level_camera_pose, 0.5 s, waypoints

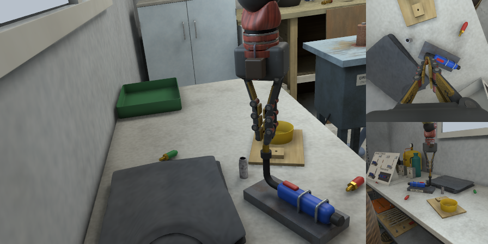R 128 317 633, 0 100 0, 87 0 -49, 7. Camera 1264, -5 40 92, 99 12 0
R532579408500600500587500451007

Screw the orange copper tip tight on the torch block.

R531579410500600500489500401000
